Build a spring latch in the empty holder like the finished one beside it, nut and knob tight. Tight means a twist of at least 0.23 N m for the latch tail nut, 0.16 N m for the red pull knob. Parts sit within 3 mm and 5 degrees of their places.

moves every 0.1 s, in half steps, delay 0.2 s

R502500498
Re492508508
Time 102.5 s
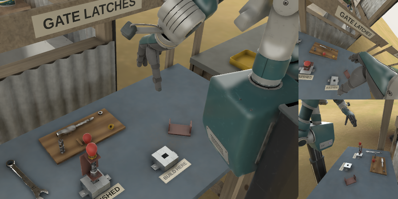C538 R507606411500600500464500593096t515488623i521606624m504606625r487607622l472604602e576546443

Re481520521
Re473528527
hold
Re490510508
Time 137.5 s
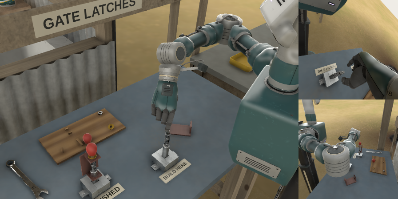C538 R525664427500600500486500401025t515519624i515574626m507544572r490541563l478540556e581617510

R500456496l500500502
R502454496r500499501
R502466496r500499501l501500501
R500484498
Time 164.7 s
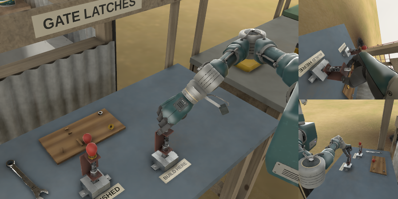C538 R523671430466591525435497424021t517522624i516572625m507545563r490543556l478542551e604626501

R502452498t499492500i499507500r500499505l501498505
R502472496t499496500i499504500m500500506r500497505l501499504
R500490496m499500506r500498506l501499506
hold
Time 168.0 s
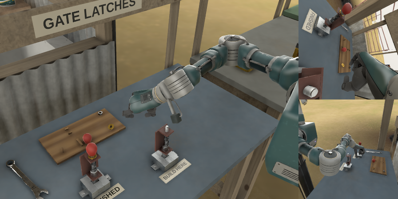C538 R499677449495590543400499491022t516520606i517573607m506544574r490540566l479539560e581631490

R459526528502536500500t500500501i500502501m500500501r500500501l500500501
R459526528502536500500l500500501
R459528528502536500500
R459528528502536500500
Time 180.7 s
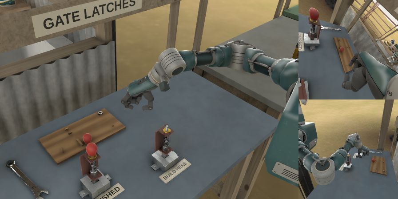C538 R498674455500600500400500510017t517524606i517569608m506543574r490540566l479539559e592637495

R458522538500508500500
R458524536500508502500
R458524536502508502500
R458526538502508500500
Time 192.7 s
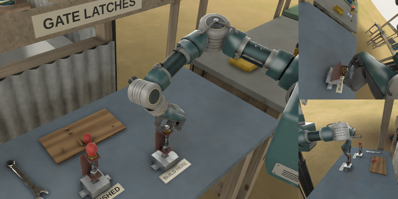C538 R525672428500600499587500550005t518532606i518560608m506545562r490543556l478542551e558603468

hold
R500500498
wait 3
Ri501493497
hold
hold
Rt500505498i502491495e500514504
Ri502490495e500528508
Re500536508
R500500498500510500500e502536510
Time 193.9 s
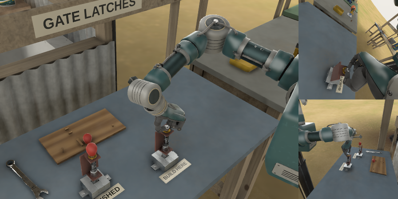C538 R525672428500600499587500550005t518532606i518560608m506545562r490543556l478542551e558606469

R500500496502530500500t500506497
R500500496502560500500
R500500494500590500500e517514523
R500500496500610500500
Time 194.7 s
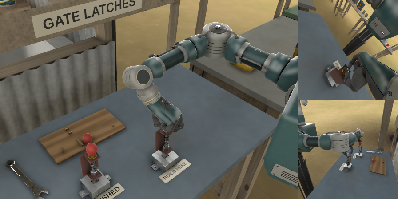C538 R525673427500600501585500448005t517532606i518560608m506545562r490543556l478542551e567614481

R500500500500620502500e589494566
R500500498498618502500
R500500500498618500500e588472548
R500500500500610500500
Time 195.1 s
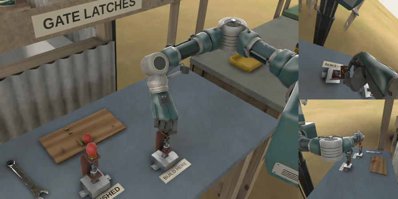C538 R525673428500600501514501401005t517532606i518560608m506545562r490543556l478542551e585613494

R502500498500592502500
R502500496500576502500
R502500498500570502500e524442499
R504500498500566502500
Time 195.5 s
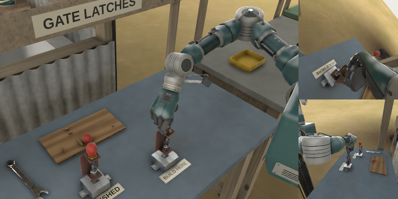C538 R525673428501600501447501415005t517532606i518560608m506545562r490543556l478542551e597604498

R506500496500562500500e512474499
R506500496500560498500e506522508
R502500500500564500500
R502502500500574500500
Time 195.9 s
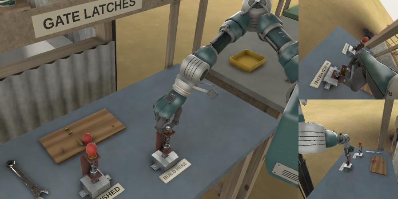C538 R525673428501600501414501448005t517532606i518560608m506545562r490543556l478542551e599599498

R502500496500582500500
R502502496500590500500e445514479
R502502496502604500500
R504502496502614500500e397504441
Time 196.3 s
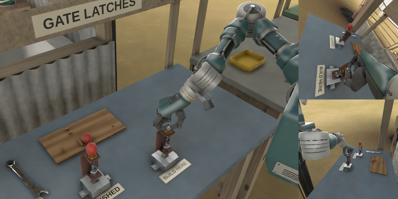C538 R525673429500600500400500504005t517532606i518560608m506545562r490543556l478542551e592603496

R502502496502620500500
R504502494500620498500e402496423
R504502494500620496500e416464416
R504502494502610496500e434462423
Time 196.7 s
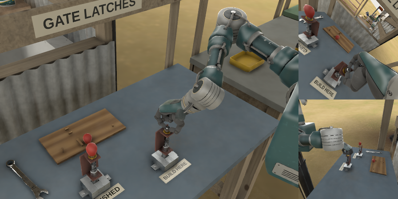C538 R526673429499600499438500578005t517532606i518560608m506545562r490543556l478542551e571604483

R504502494502586498500e457472442
R504500496502556498500
R504500498500528498500
hold
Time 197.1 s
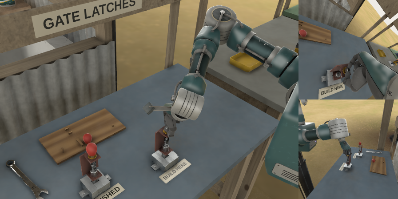C538 R526673428499600501496499600005t517532607i518560608m506545562r490543556l478542551e562598471

hold
hold
R500498496500500498500t501505498i501492496
R498496498500496498500t500502499i500497498
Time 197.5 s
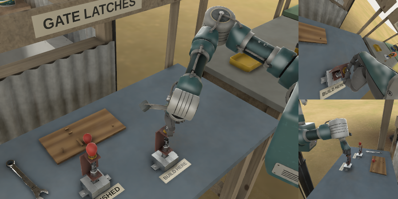C538 R526673428500600500500500600005t517532607i518560608m506545562r490543556l478542551e561598471

R498496498502478498500t500499500i501500500
R500494500500454500500i500501500e519480515
R500494502500422500500t500498500i500502500
R498494502500396500500t500497500i500502500e559474555
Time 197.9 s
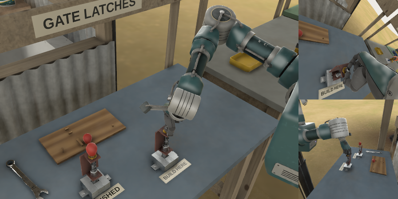C538 R526672428501600500483500599007t517531607i518561609m506545562r490543556l478542551e563596472

R498496502498384500500t499495501i499505499m500500501
R498496500498380500500t499493501i499508499m500499505r500499502l500499501e591490572
R498498498498380500500t500496500m500499506r500498506l501498505
R496498496498384502500t500498499m500500506r500498504l500498504e599500561
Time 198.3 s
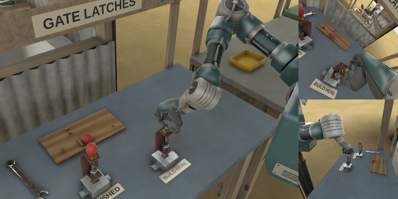C538 R525671429502600500417501556014t517526607i517566608m506545564r490543556l478542551e578592485

R496500496498396502500i500501500m500500506r500498507l501498506
R498498496498410502500m500499505e559486523
R498498496498420500500m500499504r500499505l501500504e536468504
R496498496498432500500r500500502l500500502
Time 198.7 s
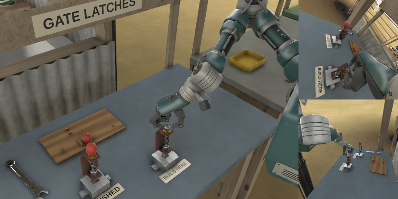C538 R525671429501600501402501481018t517524607i517570608m506544572r490540564l479539557e595590494

R496498496498442502500
R498498498500446502500e506510506
R498498498500448500500e507556524
R500500496500442500500e506598534
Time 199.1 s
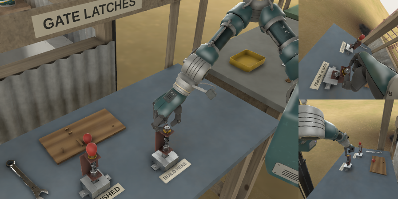C538 R524671429501600501420501440018t517524606i517570608m506543574r490540566l478539559e597587494

R502500496498432500500e499620530
R502500496498426500500e485622515
R500500494500416500500e464606496
R500500494502400502500
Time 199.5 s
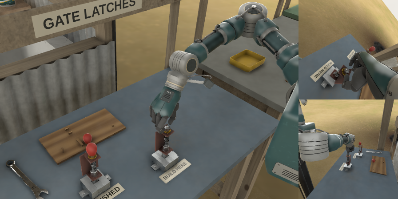C538 R524671429501600500456500410018t517524606i517570608m506543574r490540566l478539559e596609499

R502500492500386502500
R502500492500380500500
R504500494500380500500e411502440
R504500496502380500500e413478434
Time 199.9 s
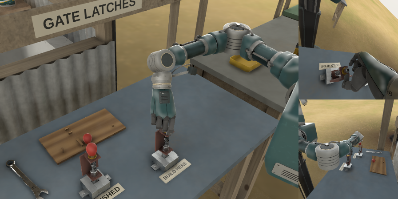C538 R524671428500600500534500406018t517524606i517570608m506543574r490540566l478539559e581621491

R504500498502380502500e421474434
R504500496502380500500e431462431
R504498498504380502500e441438433
R504500500504380502500e455420436
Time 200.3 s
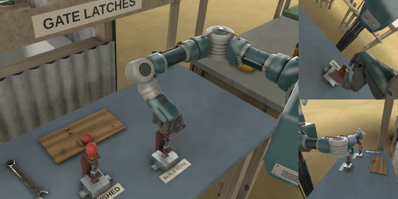C538 R525671427501600498594499466018t517524606i517570608m506543574r490540566l478539559e565616478

R504500502502392500500e470442451
R502500502502418500500
R500500500502448500500
R500500500502476500500
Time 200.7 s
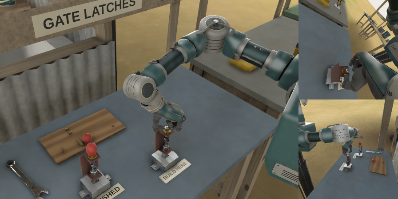C538 R525671428501600500591499541018t517524606i517570608m506543574r490540566l478539559e558604469

hold
hold
hold
R502500496e500510502
Re502524508
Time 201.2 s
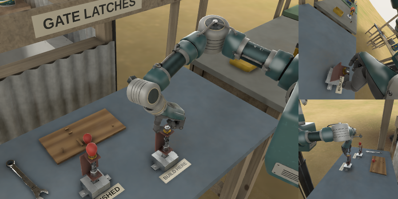C538 R525671428501600501586499550018t517524606i517570608m506543574r490540566l478539559e558604468

Rt500501500i500499500e502532510
R502500498500500502500t500505500i500495500e500528506
R502504496
R502506496500502502500t501504500i501495500
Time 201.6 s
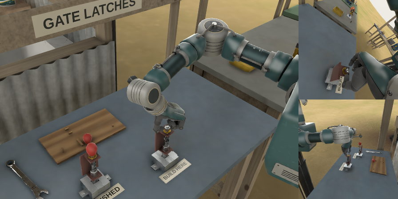C538 R525671428501600500587499550016t517525606i517569608m506543574r490540566l478539559e558609469

R500504496i501495500
R500502498500500500500i501495500
Rt500502500i500495500
R502502498t500503500i499500500
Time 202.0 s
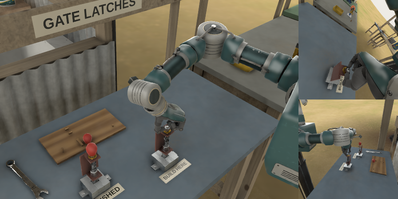C538 R525672428500600500587500549008t518529607i518562608m506543574r490540566l478539559e558610469

Rt500504500
R502502496500516500500t500500499i500498499
R502500496500538500500t500503498i501493497m500500498r500500499l500500499
R500500496500570500500t501506496i502489495m500500497r500500497l501500497e511510516
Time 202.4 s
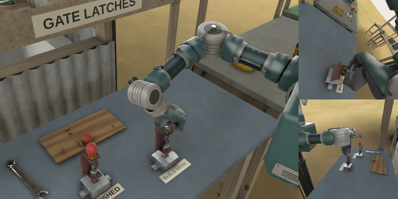C538 R525673428500600500589500546006t518532607i518562608m506543574r490540566l478539559e558610470

R500500494500598500500t501510496i502489495m500500497
R500498496500614500500t501510496i502489495m500500497r500500497l501501497e534514542
R500498496498618500500m500500497r500500497l501501497
R500498498498620500500m500500497e559510563
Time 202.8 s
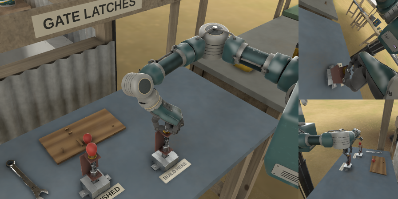C538 R525673427500600501598500482005t518532606i518560608m506543570r490540563l479539556e562613475

R500500498498620500500t500510495i502489494m500500497r500500497l500500498
R500500498500620500500e581500566
R500500500500618500500m500500497r500501497l500500498
R498500500500618502500e589480554
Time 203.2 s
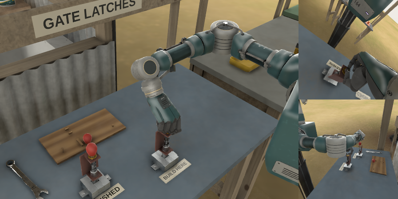C538 R525673427501600500549500413004t518532606i518560608m506544567r490540559l479540553e577614489

R498500500500618502500
R500500500500604502500m500501498r499501499l500501499e572456531
R502500498498584502500
R502500498500572502500
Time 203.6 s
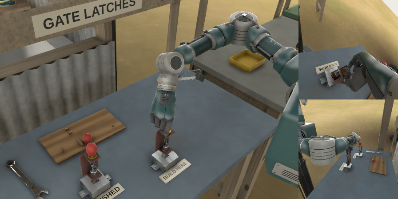C538 R525673428501600501468501405004t518532606i518560608m506544564r490541557l479540552e593608498

R502500498500566500500m500501499r500501499l500501499
R504500498500562500500
R504502496500560500500e506480498
R504502496500558498500e504520508
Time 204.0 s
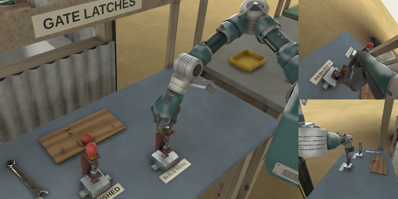C538 R525673428500600500427500432005t518532606i518560608m506545563r490542556l478541551e598597497

R502502500500562498500
R502502500500572500500
R502502498500580500500
R502502498500590500500e445516477
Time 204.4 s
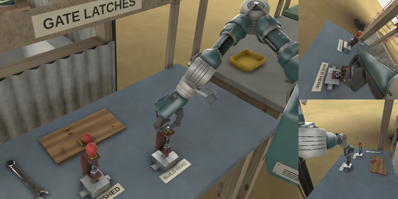C538 R525673428500600500404500472005t518532606i518560608m506545562r490542556l478542551e597600498

R502502496502604498500
R502502496502616498500e397506443
R502502496502620498500
R504504496502620498500e402496421
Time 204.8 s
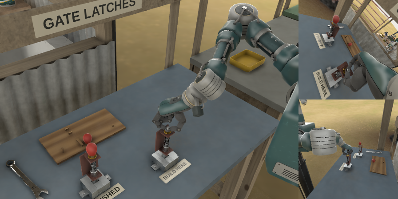C538 R525673428500600499410500544005t518532606i518560608m506545562r490542556l478542551e581603491

R506504496502620498500e416466414
R506502496502612498500e434474423
R506502494502588498500e457486446
R504502496500558496500e476484465
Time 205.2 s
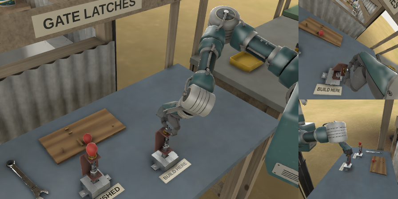C538 R526673428499600500475500597005t518532606i518560608m506545562r490542556l478542551e564599475

R504502498500528496500
hold
hold
hold
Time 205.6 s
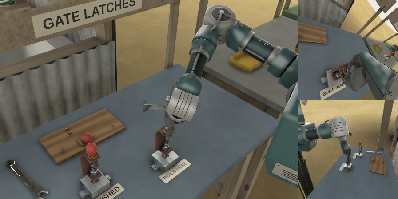C538 R526673428500600500501500600005t518532606i518560608m506545562r490542556l478542551e561597470

R502500496t500506498i501492496r500501500
R500498496500494500500t500501500i500499500r500501500
R500496498500476500500t500499500i500501500r500499500
R500494498500454498500t500498500i500502500r500499500
R498494500500422500500t500497501i500502500e536476532
